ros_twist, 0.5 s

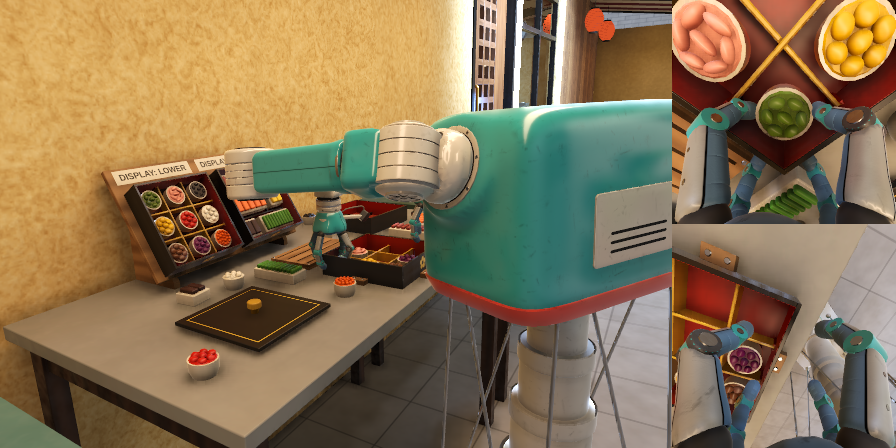R 395 -33 867, 0 -1 -100, -99 -10 0, 80, tips 0 -47 123, 47 0 123, 0 46 123, -46 0 123. L 496 192 812, 0 0 -100, -87 -49 0, 58, tips 0 41 123, 40 0 123, 0 -31 122, -31 0 122. Base. Camera -535 688 1188, 87 -43 -24, -45 -89 -4

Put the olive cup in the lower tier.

right_twist: {linear: {x: 0.000, y: 0.000, z: 0.000}, angular: {x: 0.00, y: 0.00, z: 0.00}}
right_gripper: {position: 0.079}
right_thumb: {thumb_x: 0.000, thumb_y: 0.000, thumb_z: 0.000}
right_index: {index_x: 0.000, index_y: 0.000, index_z: 0.000}
right_middle: {middle_x: 0.000, middle_y: 0.000, middle_z: 0.000}
right_ring: {ring_x: 0.000, ring_y: 0.000, ring_z: 0.000}
left_twist: {linear: {x: 0.000, y: -0.006, z: 0.000}, angular: {x: 0.00, y: 0.00, z: 0.00}}
left_gripper: {position: 0.056}
left_thumb: {thumb_x: 0.000, thumb_y: -0.007, thumb_z: -0.001}
left_index: {index_x: -0.010, index_y: 0.000, index_z: -0.002}
left_middle: {middle_x: 0.000, middle_y: 0.010, middle_z: -0.003}
left_ring: {ring_x: 0.010, ring_y: 0.000, ring_z: -0.003}
cmd_vel: {linear: {x: 0.000, y: 0.000}, angular: {z: 0.000}}
